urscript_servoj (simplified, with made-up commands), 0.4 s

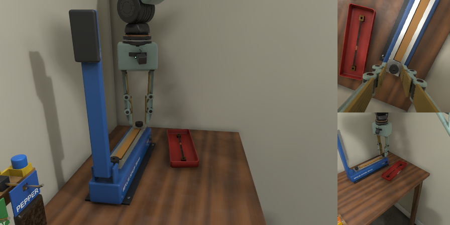R joints 22 55 77 0 48 52, 905 -350 107, 1 -1 -100, 96 28 1, 40. Torso joints 160. Camera 692 451 400, 13 -94 -32, -99 -14 1
servoj([0.3784, 0.9583, 1.3419, -0.0071, 0.8300, 0.9143])
rq_move(197)
set_torso([0.160])

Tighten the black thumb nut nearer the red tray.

servoj([0.3796, 0.8588, 1.4838, -0.0055, 0.7300, 0.9123])
rq_move(139)
